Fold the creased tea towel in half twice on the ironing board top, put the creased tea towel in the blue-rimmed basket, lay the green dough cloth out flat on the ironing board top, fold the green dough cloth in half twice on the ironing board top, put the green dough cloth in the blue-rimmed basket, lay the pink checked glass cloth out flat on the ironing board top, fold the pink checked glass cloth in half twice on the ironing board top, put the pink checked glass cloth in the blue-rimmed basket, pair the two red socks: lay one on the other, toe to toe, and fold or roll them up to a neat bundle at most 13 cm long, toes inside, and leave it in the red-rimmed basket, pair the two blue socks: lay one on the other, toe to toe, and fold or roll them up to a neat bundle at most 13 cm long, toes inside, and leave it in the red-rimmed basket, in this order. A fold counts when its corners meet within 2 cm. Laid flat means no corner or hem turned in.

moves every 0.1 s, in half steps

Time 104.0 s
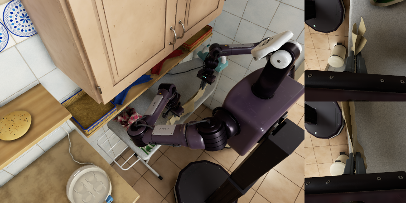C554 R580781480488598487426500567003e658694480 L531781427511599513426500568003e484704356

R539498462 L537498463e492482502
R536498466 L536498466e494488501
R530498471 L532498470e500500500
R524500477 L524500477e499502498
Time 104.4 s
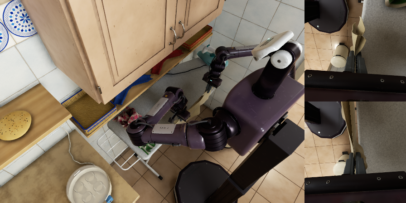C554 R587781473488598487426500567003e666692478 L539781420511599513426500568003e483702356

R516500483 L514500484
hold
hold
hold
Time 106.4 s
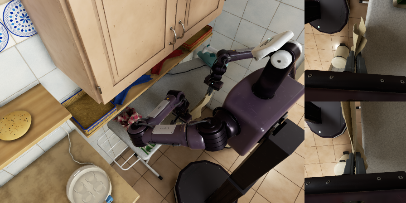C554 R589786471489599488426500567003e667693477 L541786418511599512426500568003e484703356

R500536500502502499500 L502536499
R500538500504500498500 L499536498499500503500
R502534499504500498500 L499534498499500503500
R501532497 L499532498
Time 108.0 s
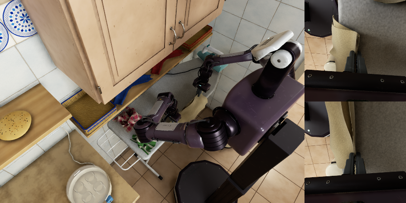C554 R576807486491599489426500568003e648704479 L527807433509599510426500568003e489710363

R476506523 L473506523
R474504524 L473506523e504492521
R474504524 L474506524
R476504523 L474504524
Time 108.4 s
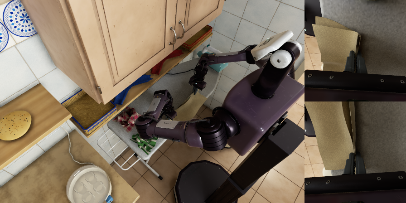C554 R570808492491599489426500568003e640705479 L521808439509599510426500568003e490709367

R474504524 L474502524
R472502525 L472502523
R474500524 L475502522
R477500521 L477500521
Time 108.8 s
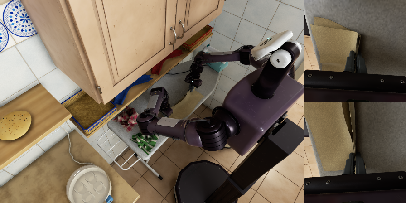C554 R564809498491599489426500568003e632706478 L515809444509599510426500568003e492708371

R481498516 L481498516
R488496511 L486498512
R496498505 L493498504
R499498498
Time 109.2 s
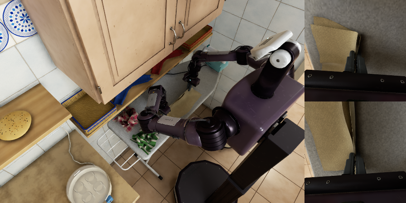C554 R561809500491599489426500568003e627706478 L513809447509599510426500568003e493708374

hold
hold
hold
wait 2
R500500500
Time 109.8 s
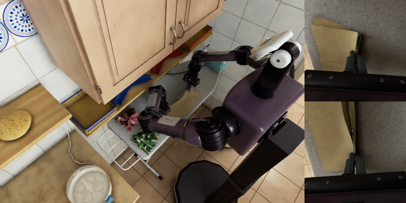C554 R561809500491599490426500568003e627706478 L513809447509599510426500568003e493708374

hold
R501498497
hold
hold
R499498498500500500517 L498498501500500500517
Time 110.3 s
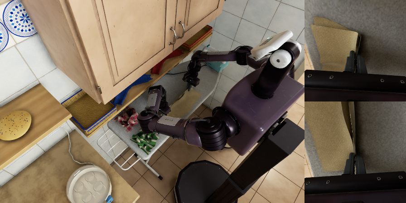C554 R561809500491599489426500568003e627706478 L513809447509599510426500568003e493708374

R498498501500500500538 L496498502500500500537
R498496501 L496498502
R500496500502500499540 L498498501500500500540
R499496498502500499540 L499496498500500500540
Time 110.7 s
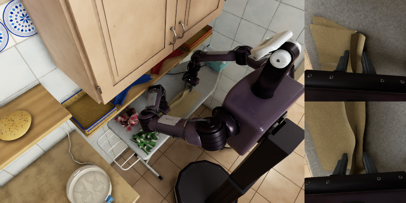C554 R560809501491599490426500568042e625706477 L512809448509599510426500568036e494708375

L499496498500500500532
hold
hold
hold
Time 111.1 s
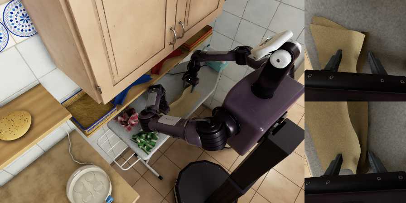C554 R560809501491599490426500568061e625706477 L512809448509599510426500568061e494707375

R501498497500500500520 L501498497502500499520
hold
R501496497
hold
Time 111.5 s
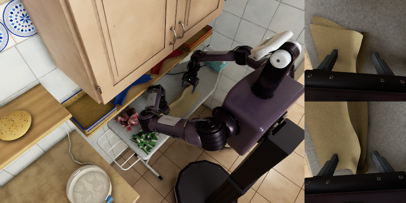C554 R560809501491599490426500568081e625705477 L512809448510599510426500568081e493708374

R501496497500500500514 L501498497500500500514
R503496496 L501496497499500503500
R503494496502500499500 L501492497
R504486495505500497500 L502486495497500504500
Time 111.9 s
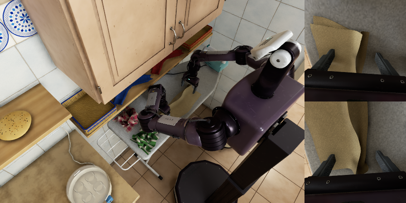C554 R560808501492599491426500568095e625705478 L512808448508599510426500568095e493707374

R504476495506500495500 L502478495494500505500
R506466495506500495500 L506466495494500505500
R507456492506500495500 L505458493494500505500
R509450491506500495500 L506450490494500505500
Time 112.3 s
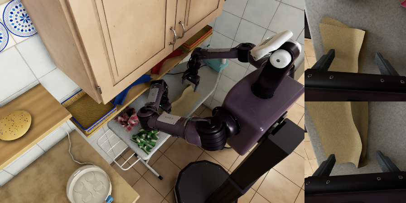C554 R562800500496600496426500568095e628702479 L512800447504600505426500568095e493704376

R511444490506500495500 L509444491494500505500
R512438489506500495500 L509440491494500505500e497466520
R510440488504500494500e502466513 L509442491494500505500e497454524
R505462493503500496500e493474508 L507464492e498468519
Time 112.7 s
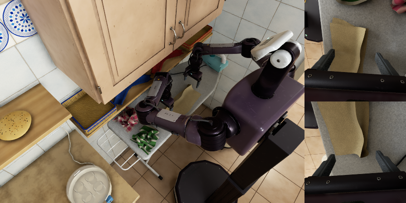C554 R563788499499600500426499568095e632696482 L514788446500600501426499568095e491697379

R503488496 L502488495498500501500
hold
hold
hold
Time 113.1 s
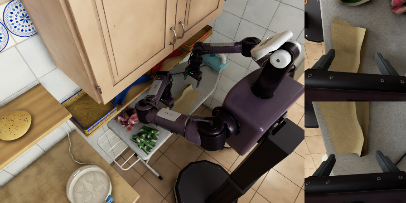C554 R564787499500600500426500568095e632695482 L514788445500600500426500568095e491695379

hold
R512498487504500503500 L510498488505500504500e497494499
R525500478508500507500 L519500475509500509500e489486492
R536500470512500514500 L527500461511500512500e486492482
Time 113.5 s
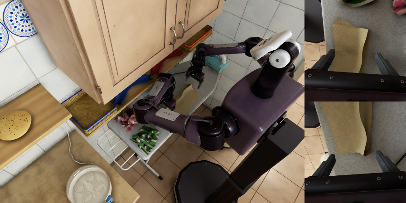C554 R567788496496600504426494567095e637695483 L517788442495600504427494568095e489694378

R542500463515500517500 L535500455514500515500e489504479
R545502461516500519500 L536502452516500519500
R544504462516500519500 L533504454518500518500
R539506467516500519500 L530506458518500518500
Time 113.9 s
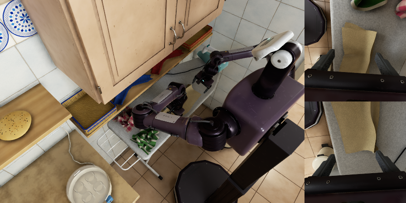C554 R577788488482597517429475565095e658695480 L525788432482597517429475565095e487695373

R535508467517500520505 L527508461517500520505
R532508470519500520500 L527510464517500520500
R530508476519500520500 L524510468516500519500
R523508479517500520500 L519510472516500519500
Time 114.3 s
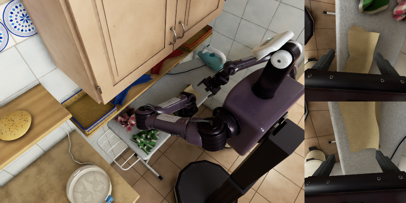C554 R584791482468590530434456561099e673693474 L530791425468590530434456561096e489700373

R519510484517500520500 L515510477517500520500
R512512489517500520500 L511512481519500520500
R508516494517500520500 L508516485518500518500
R505524497519500520500 L505526488516500519500
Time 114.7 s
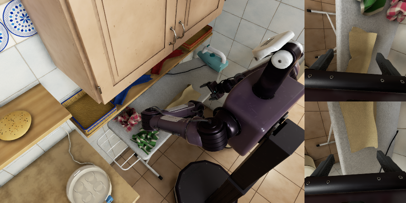C554 R587794481455580541442439554100e681693470 L533794422455579541442439554100e495708376

R506536499518500518500 L503536489516500519500e529546496
R504546500518500518500 L503544487518500518500e525532501
R502552499519500520500 L500552487516500519500e531520520
R501552497517500520500 L497554490516500519500e541518533
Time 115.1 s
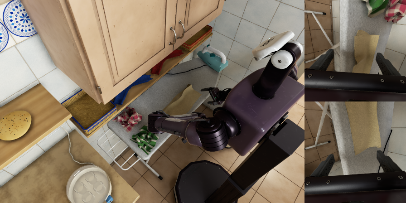C554 R588805481445567551451425545100e677703468 L533805420444566550452425545100e502717377

R502552499517500520500 L496552493516500519500
R498546501515500517500e460558487 L495544496514500515500
R494538501513500512500 L494538496512500510500
R484532508 L485534505
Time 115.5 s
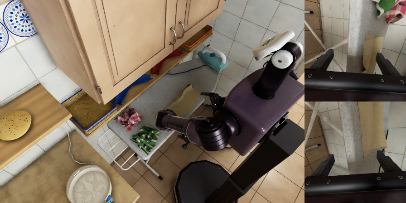C554 R587815482438555557460416537100e669715465 L531815420438554557460416537100e512722383

R477530516 L476532514
R469526527500500500500 L470528524
R466524531 L468524530
R470516524 L472516528500500500500e508484521
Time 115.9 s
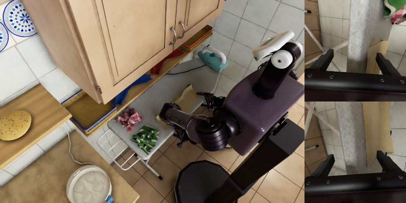C554 R580821488438554557460416537100e663720464 L525821426438554557460416536100e518718390

R479510515 L480510517e490490503
R490504507 L488504506e486492498
hold
hold
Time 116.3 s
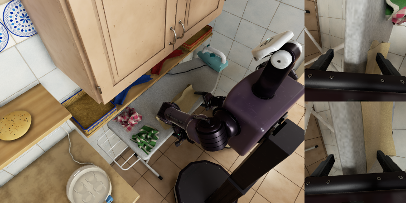C554 R578822490438555557460416537100e661721464 L522822428438554557460416536100e516717390

hold
R499500498 L501502497
R499502498 L501504497e499500498
R498504496 L501504497e495500496
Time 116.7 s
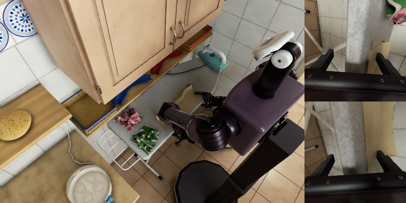C554 R578823490438555557460416537100e660722464 L523823428438554557460416537100e516717390

L498502496e494500496
R501500497
L499500498
hold
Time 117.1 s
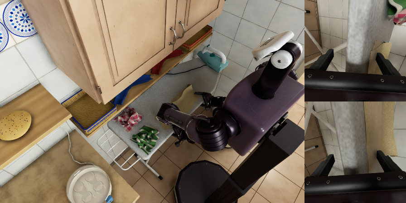C554 R578823490438555557460416537100e660722464 L522823428438554557460416537100e515717389

hold
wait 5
L499500498
R497498499
hold
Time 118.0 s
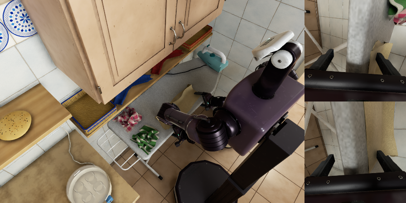C554 R578823490438555557460416537100e660722464 L522824428438554557460416537100e515717389

hold
hold
hold
Le494498496
R499498498 L498500496
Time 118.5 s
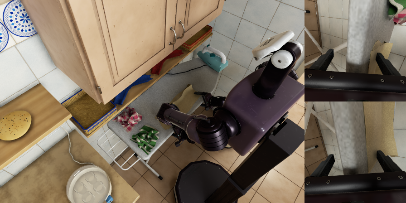C554 R578823490438555557460416537100e660722464 L522824428438554557460416536100e515717389

R499500498 L498502496
R499502498 L501502497
R501502497 L501502497e495502496
Le494500496
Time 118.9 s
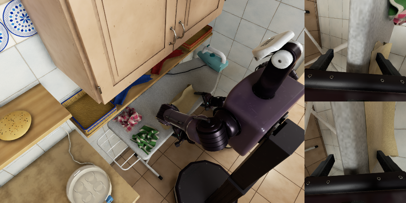C554 R578824490438554557460416537100e660722463 L522824428438554557460416536100e514718388

L501502497
hold
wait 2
R499502498
R500504496
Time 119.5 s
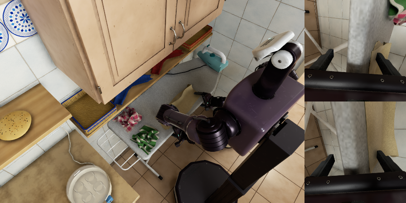C554 R578824491438554557460416537100e660723463 L522824428438554557460416536100e514718388

R506504490 L507502492
R511504486 L513502486
R518504482 L516502483
R519504479 L517502480
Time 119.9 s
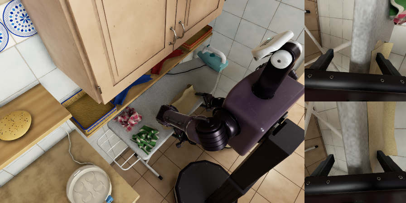C554 R580824489438554557461416536100e660723463 L524824426438554557460416536100e514719387

R519504479 L517502480
R519504479 L515502481
R520504481 L516502483
R518504482 L516502483
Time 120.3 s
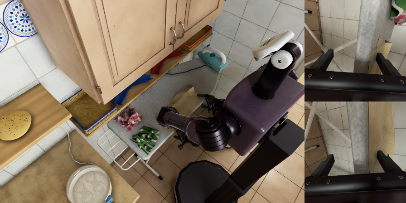C554 R583824486438554557461416536100e662723462 L527824423438554557460416536100e514720386

R517504480 L516502483
R517502480 L516502483
R517502480 L516502483
R515502481 L516502483
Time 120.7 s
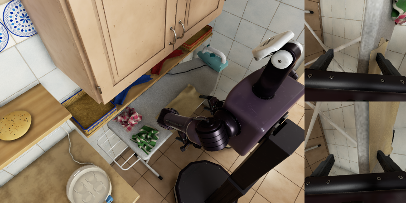C554 R587824483438554557460416537100e664723461 L530824421438554557460416536100e515722385

R518502482 L515502481
R518502482 L515502481
R518502482 L514502484
R516502483 L515500486
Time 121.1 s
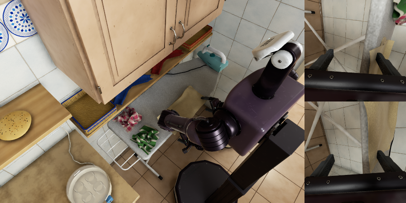C554 R590824480438554557460416537100e666723460 L533824418438554557460416536100e516723384

R510502488 L510500488
hold
R502502495
hold
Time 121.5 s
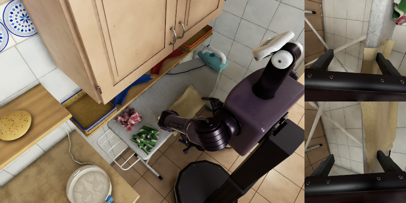C554 R591824479438554557460416536100e666723460 L534824417438554557460416536100e516724383

hold
hold
R508494489 L507494492
R511486486499500498485 L510488488500500500486
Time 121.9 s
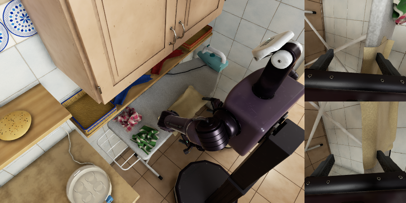C554 R592824478438555557460416537100e667722460 L535823416438554557460416537100e516724383

R505480493500500500500e503488510 L504484494500500500500
R496482502500500500472 L496486500500500500472
R491486505 L491486505
R491486505500500500467 L491486505500500500460
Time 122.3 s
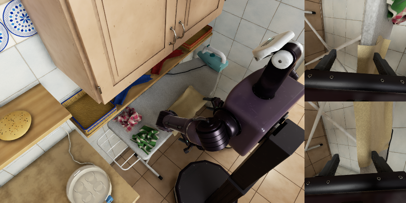C554 R591820478438555557460416537068e668720462 L534820417438554557460416537080e513723382

R494484505 L493486504500500500470
R495484503501500502482 L495486503500500500470
R495486503 L495484503
R493486504500500500485 L495486503500500500484
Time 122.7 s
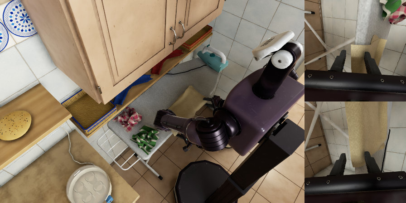C554 R590817480438554557460416537036e669718463 L533817418438555557460416537036e511721382

R493484504 L493486504
R493484504500500500485 L493488504500500500485
R493484504 L493486504
R496490500499500498490 L493486504502500499492
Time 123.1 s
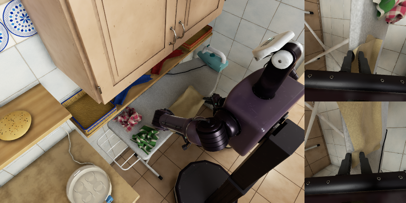C554 R588814481438554557461416537018e670716464 L532814419438554557460416537007e508719382

R494490501499500498490 L494488505502500499486
R493488504500500500491 L493488504500500500500
R496492502502500499491 L496492502
R496494502502500499491 L499498498
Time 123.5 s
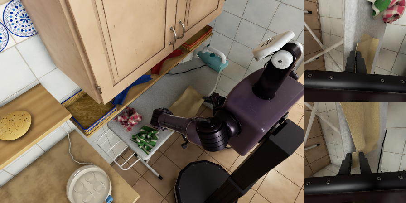C554 R588812482439555557460416537018e670715465 L531812420438554557460416537002e507717382

hold
hold
R498498501501500502500
hold
R498496501502500504500
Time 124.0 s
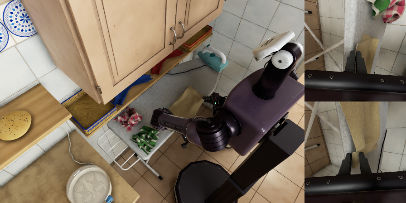C554 R588812482438555557460416537018e670715465 L531812420438554557460416537002e506717382

R497496499506500508500
R499496498510500511510
R501494497514500513500
R502494495517500516512
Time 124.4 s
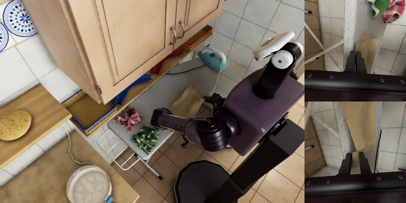C554 R588811482435546560466411531025e669718462 L531812420438554557460416537002e506717382

R505496493515500517500
R504494494515500517500
R502494495514500515500
R502496495514500515500
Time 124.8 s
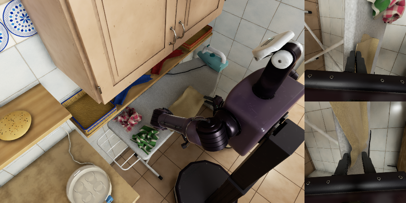C554 R588810481430530564478405521030e666726457 L531812420438554557460416537002e506717382

R502496495515500517500e489538461
R502498495515500517500e493540452
R504500495515500517500
R503500496514500515500e483538448
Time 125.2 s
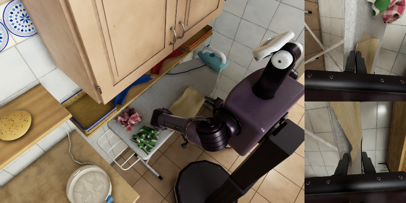C554 R589810481427513567491401509030e663734448 L531812420438554557460416537002e506717382

R500502496514502513500
R502502495509502509500
R500500496505500504500
R500498500
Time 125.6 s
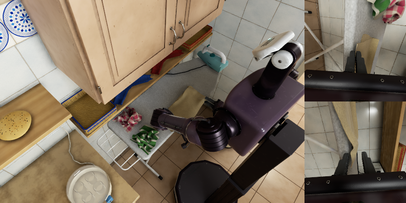C554 R589811480426503568498400502030e660739440 L531812420438554557460416537002e507717382

hold
hold
hold
R499498498500500500492
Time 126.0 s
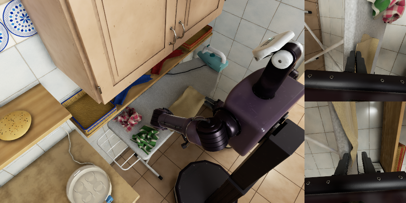C554 R589811480426503568498400502030e660739440 L531812420438554557460416537002e507717382

Re507500496
R501500497
hold
hold
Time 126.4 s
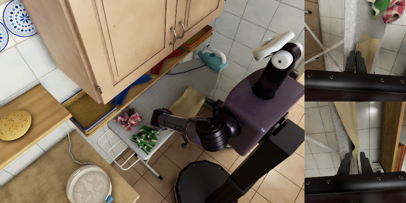C554 R589811480426503568498400502022e661739439 L531812420438554557460416537002e506717382

hold
R499498498500500500492
hold
Re506500495
